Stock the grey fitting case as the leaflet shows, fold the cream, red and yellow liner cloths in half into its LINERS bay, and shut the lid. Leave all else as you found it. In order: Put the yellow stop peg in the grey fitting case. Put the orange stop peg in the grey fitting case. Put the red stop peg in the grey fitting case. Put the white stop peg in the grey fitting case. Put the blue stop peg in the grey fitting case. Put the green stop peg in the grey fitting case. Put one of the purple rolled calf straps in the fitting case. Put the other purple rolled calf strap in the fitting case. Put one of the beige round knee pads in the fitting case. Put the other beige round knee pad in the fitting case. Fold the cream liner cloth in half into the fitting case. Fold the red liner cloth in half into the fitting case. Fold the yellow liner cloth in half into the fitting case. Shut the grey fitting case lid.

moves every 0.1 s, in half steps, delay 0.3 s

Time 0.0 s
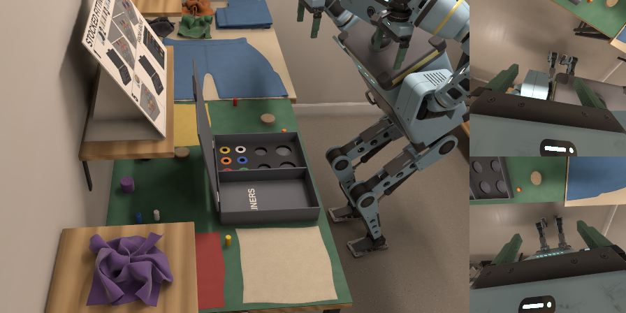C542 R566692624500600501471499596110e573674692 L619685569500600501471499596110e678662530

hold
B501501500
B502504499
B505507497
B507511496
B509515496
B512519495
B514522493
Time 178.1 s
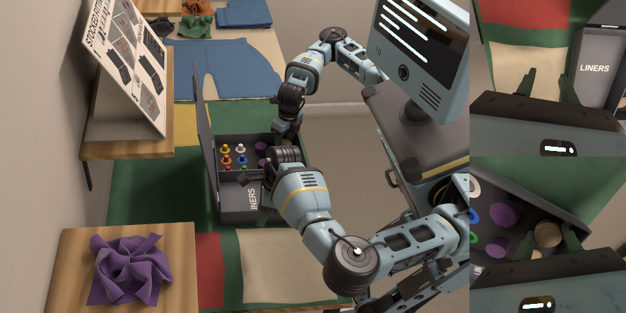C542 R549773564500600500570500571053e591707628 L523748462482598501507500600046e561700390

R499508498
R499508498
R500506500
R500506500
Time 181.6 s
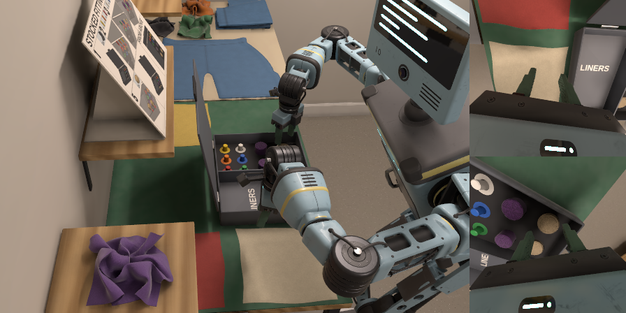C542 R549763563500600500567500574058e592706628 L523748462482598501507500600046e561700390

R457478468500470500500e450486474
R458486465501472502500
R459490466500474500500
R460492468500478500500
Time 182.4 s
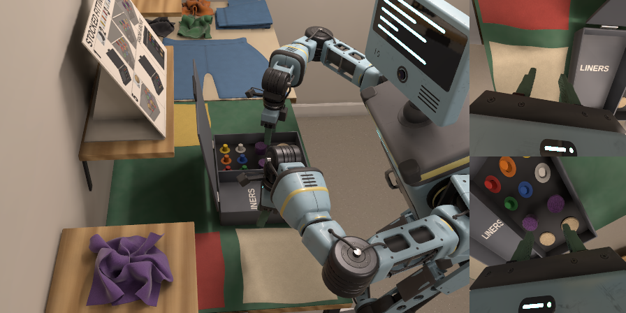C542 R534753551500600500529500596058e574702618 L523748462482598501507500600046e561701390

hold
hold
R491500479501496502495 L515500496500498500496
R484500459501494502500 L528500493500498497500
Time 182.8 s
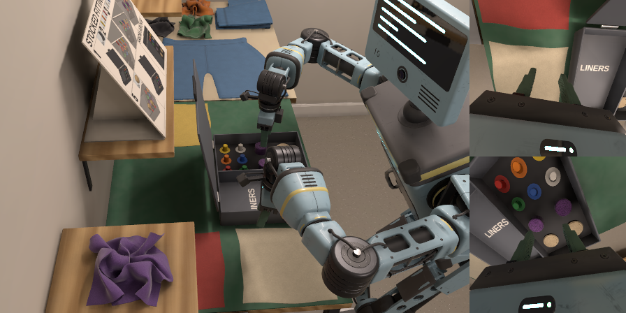C542 R532753549500600500525500597058e571703616 L523748462482598501507500600046e561701390

R482500447501492502495 L532502489500498497500
R481500443500492503500 L534504487500498497500
R478502440500492503494 L535504489500498497500
R480502436500492503500 L538504489500498497500
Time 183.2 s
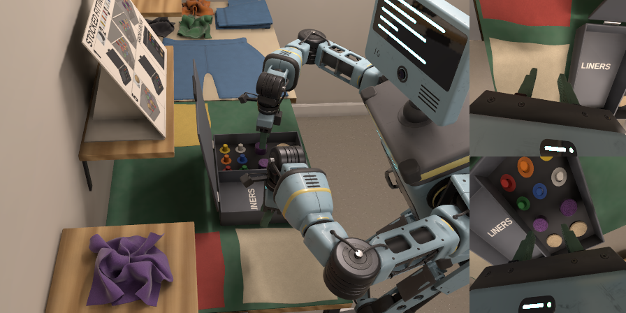C542 R530753545500600500523500597053e567703613 L526748461483599501507500600042e562701389

R479502429500492503500 L540506485499496496500
R477502423500490503500e455492433 L542510485499496496500
R478502417500488503500 L544512487501496494500
R481502412500488503500 L544512487501496494500
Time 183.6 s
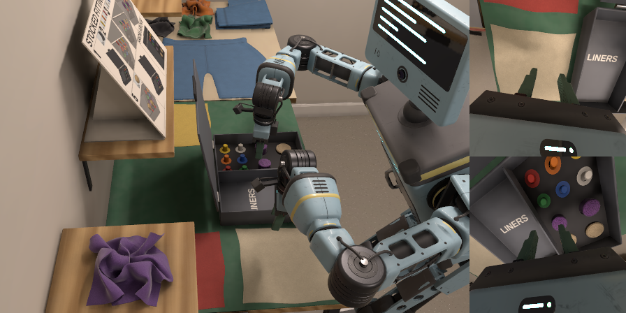C542 R526754532498600500516500599042e558703602 L534749458485599501505500600042e564702384

R484506406500488503500 L547514487499496496500
R486504402500488503500 L545518488499494496500e510504481
R489504397500490503500 L542520488501494494500e512504480
R491506393500490503500 L542520488501496494500
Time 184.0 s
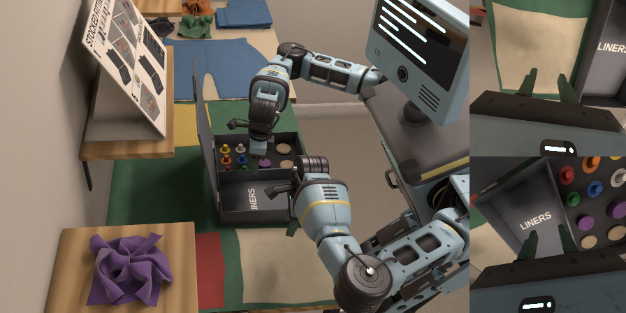C542 R521754513496600500508500600042e548702587 L543751455488599500502500600042e566704380

R493508391500490503500 L539520491501496494500
R494510393498492501500 L535522492501496494500
R496510399498492501500 L532524494499496496500
R497512406500492503500 L530524496499496496500
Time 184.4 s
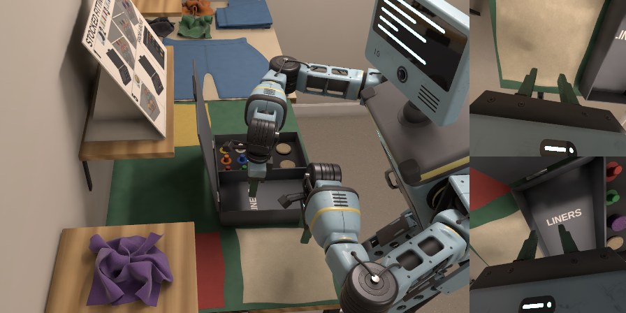C542 R519755491494600500500500600042e542703566 L553756453492600500498500600042e569705377

R497514419500492503500 L526526497502496496500
R499516430498492501500 L522530498502496496500
R501522442 L519532497500496497500
R501530452 L517532499500498497500
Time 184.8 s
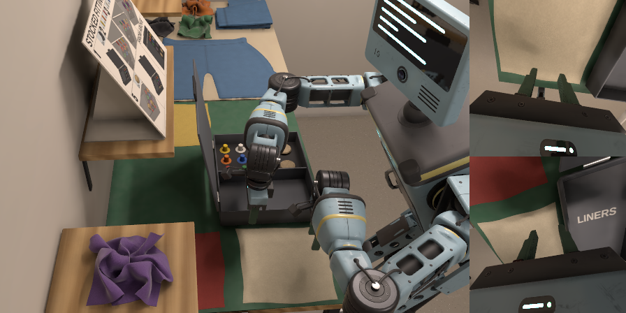C542 R518758468494600500494500600042e541704544 L560761451495600499495500600042e570708375

R499540459 L514532498500498497500
R500548463 L512530498500496497500
R502552467 L510528499
R501548473 L508526501500498497500
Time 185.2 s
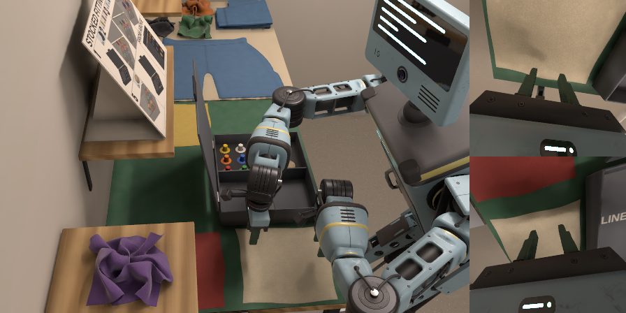C542 R518763455493600499490500600042e543707530 L565768451498600500492500600042e571713374

R501530486 L506516501
hold
hold
hold
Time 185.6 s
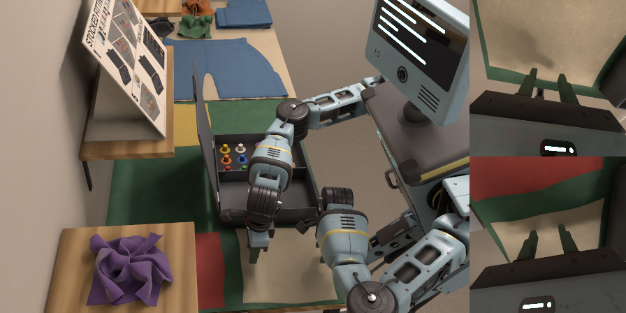C542 R519773448493600499490500600042e546712522 L567774451500600500490500599042e572717374

hold
R497506500502500499500 L500504500
R497510500 L502510499
R499514498500500497500 L500514497e502500499
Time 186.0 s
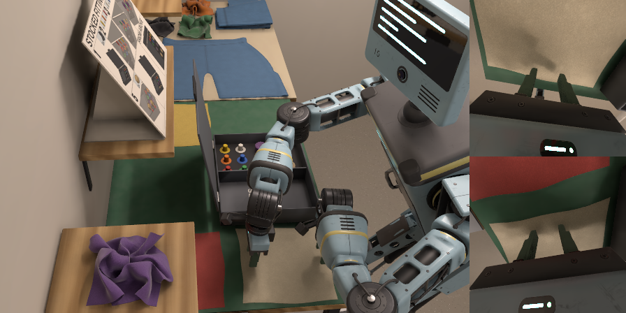C542 R519774447493600499490500600042e546713521 L567775451500600500490500599042e572718374

R499516498499500496500 L500516497
R500518500 L499518498
R500518500500500497500 L500518500
R500516500 L500514500
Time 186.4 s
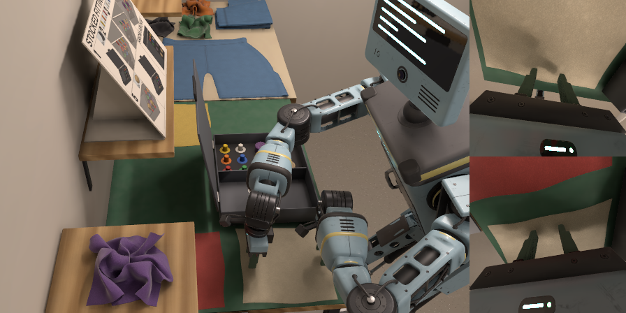C542 R518776447494600499490500600042e547714520 L567776450500600500490500599042e573718374

R500512500 L500512500
R500506500
L500506500
hold
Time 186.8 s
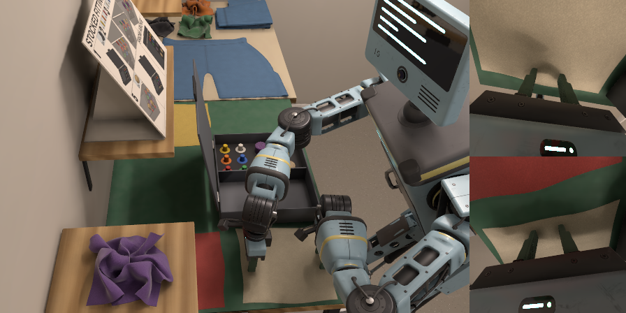C542 R518780447497600499490500600042e548716519 L567780450500600500490500599042e573720374

hold
R500506500500500500497 L500504500500500500497
R500504500500500500496 L500504500500500500496
hold
R498504501500500500497 L500504500500500500497
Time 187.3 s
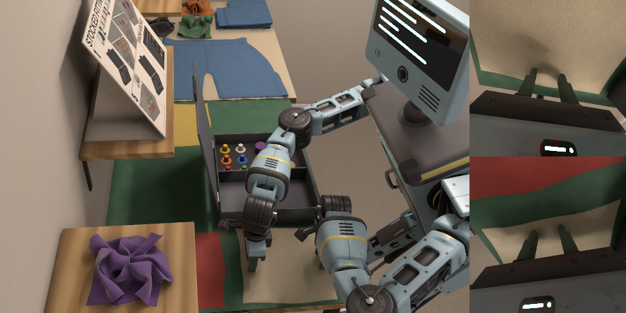C542 R518780447497600499490500600041e548716519 L567780450500600500490500599042e573720374

hold
R498504501500500500497 L500504500502500499497
hold
R500504500500500500497 L500504500500500500497
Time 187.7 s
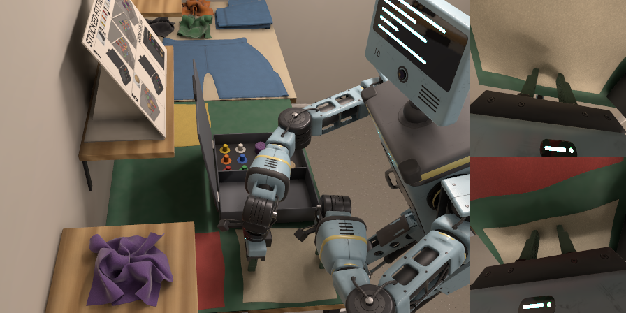C542 R518780447497600499490500600036e548716519 L567780450500600499490501599036e573720374

hold
R500504500500500500497 L500504500501500502497
hold
R500504500500500500497 L500504500500500500497
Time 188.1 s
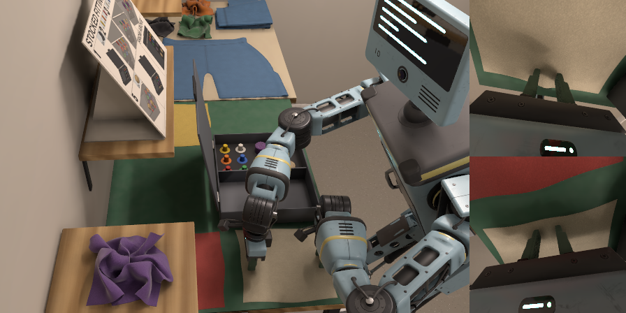C542 R518780447497600499490500600031e548716519 L567780450500600500490500599031e573720374

hold
R498504501500500500497 L500504500500500500497
hold
R500504500500500500497 L500504500500500500497
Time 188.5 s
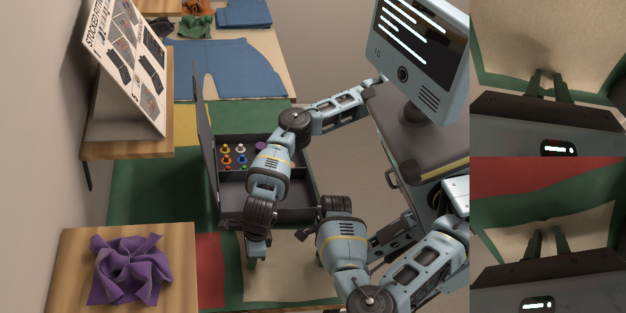C542 R518780447497600499490500600026e548716519 L567780450500600500490500599026e573720374

hold
R498504501500500500497 L500504500502500499497
hold
R500504500500500500497 L500504500500500500497
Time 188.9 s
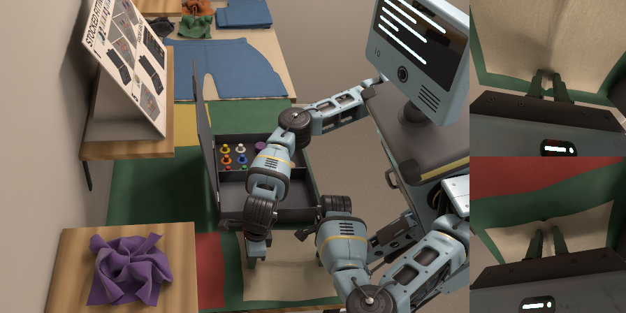C542 R518780447497600499490500600021e548716519 L567780450500600499490501599021e573720374

R500504500500500500495 L500504500500500500495
R498504501500500500495 L500504500500500500495
R498504501500500500496 L500504500500500500495
R498504501500500500497
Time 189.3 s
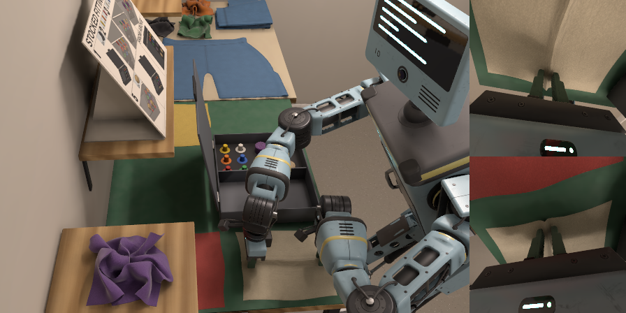C542 R518780447497600499490500600014e548716519 L567780450500600500490500599015e573720374

L501504502500500500497
R500504500500500500497
L501504502502500499497
hold
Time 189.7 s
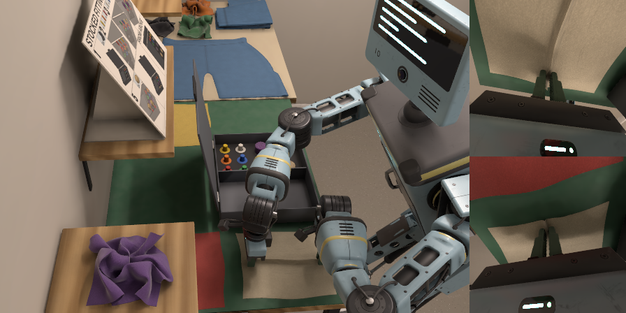C542 R518780447497600499490500600007e548716519 L567780450500600499489501599004e573720374

hold
R498504501500500500497
hold
L500504500500502500504
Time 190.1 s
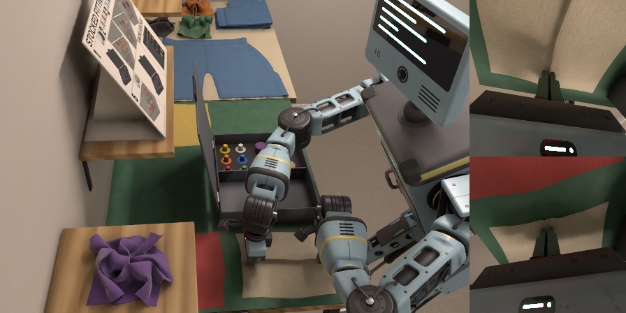C542 R518780447497600499490500600002e548716519 L567780450500600500489500599002e573720374

R498504501500500500504
hold
hold
hold
hold
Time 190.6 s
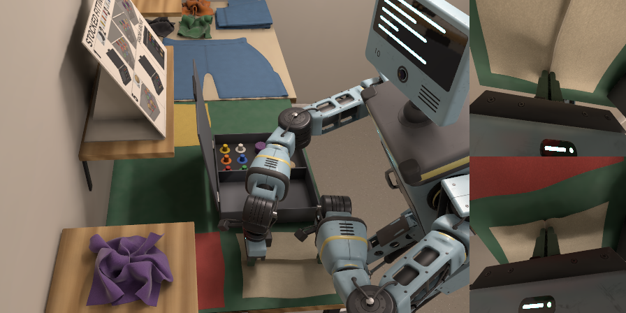C542 R518780447497600499490501600002e548716519 L567780450500600500490500600002e573720374

R498490501 L500490500
R498476501 L500476500
R500464500 L500464500
R500458500 L500458500
R497452500 L500454500
R497448500 L497450500
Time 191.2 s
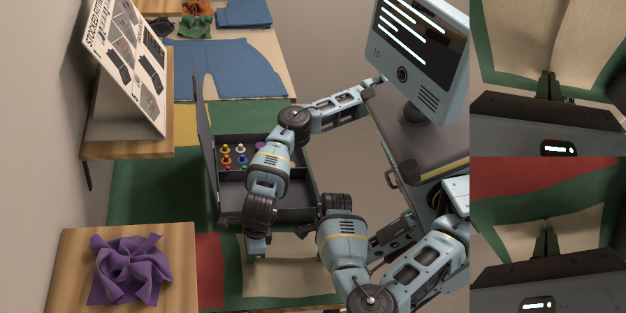C542 R518777447497600499490500600002e547715520 L567777450500600500490500600002e573719374

R496444501 L497446503e493460504
R494444502 L495444504
R492444509 L492444509
R492448512 L492448512
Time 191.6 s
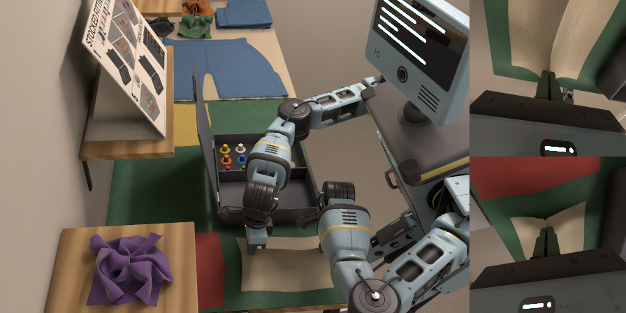C542 R518766447497600499490500600002e547710520 L567766450500600500490500600002e572714373

R490454513 L490454513
R489460515 L490460513
R490466513 L489466512
R491472511 L491472511
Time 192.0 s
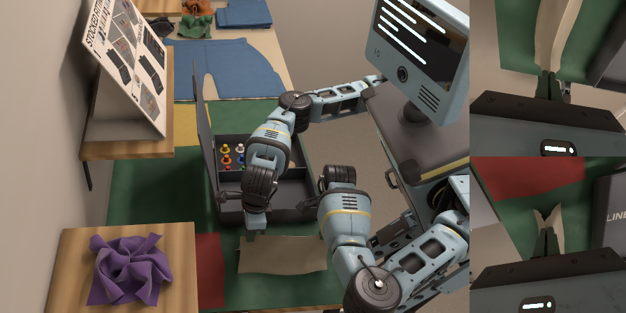C542 R516754449497600499490500600002e546703521 L565754452500600500490500600002e570705375

R494484505 L495484507
hold
hold
R500500500
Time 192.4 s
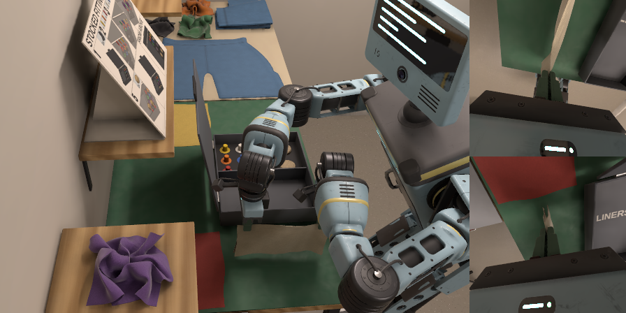C542 R514747452497600499490500600002e545699523 L563747455500600500490500600002e568701378

hold
hold
hold
hold
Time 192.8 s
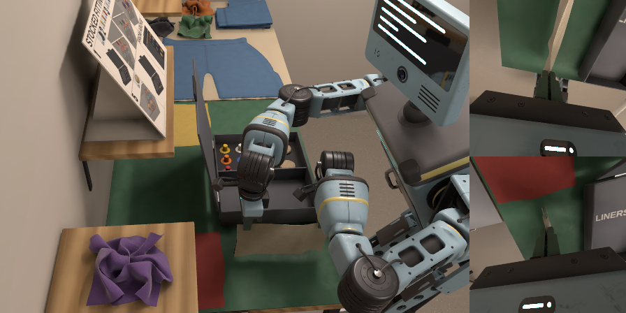C542 R514747452497600499490500600002e545699523 L563747455500600500490500600002e568701379

hold
hold
hold
hold
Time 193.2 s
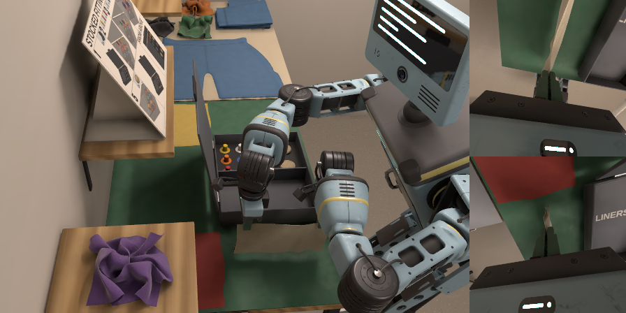C542 R514747452497600499490500600002e545698523 L563747455500600500490500600002e568701379

hold
hold
hold
hold
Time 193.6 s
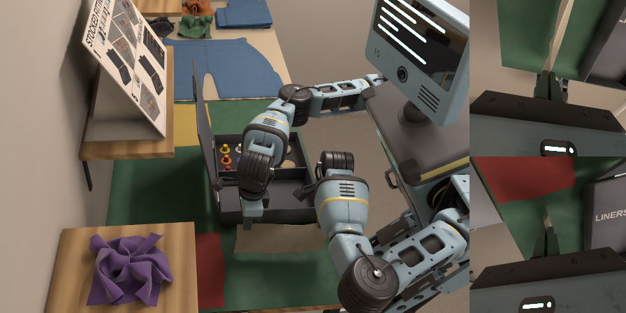C542 R514747452497600499490500600002e545699523 L563747455500600500490500600002e568701379

hold
hold
hold
hold
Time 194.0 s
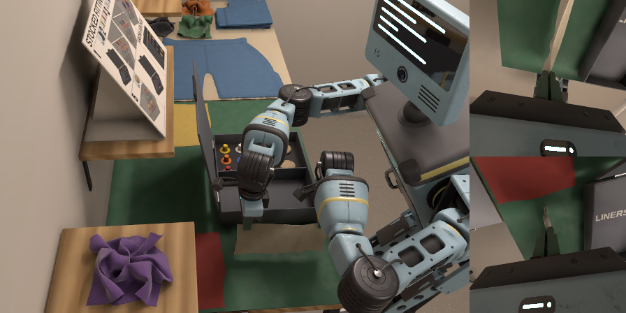C542 R514747452497600499490500600002e545699523 L563747455500600500490500600002e568701379

hold
hold
hold
hold
hold
